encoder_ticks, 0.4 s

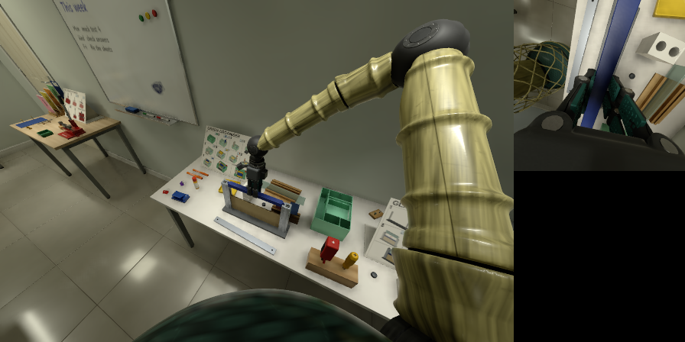R joints 124 23 37 110 126 46 -1, 665 -74 227, -11 9 -99, 81 -56 -14, 24. Torso joints 721. Base. Camera 133 -13 826, 74 -10 -66, -14 -99 0
3462,2304,2467,3297,3479,2576,2042,24,721,0,0,2048

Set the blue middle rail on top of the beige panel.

3448,2297,2463,3292,3471,2568,2047,0,721,0,0,2048
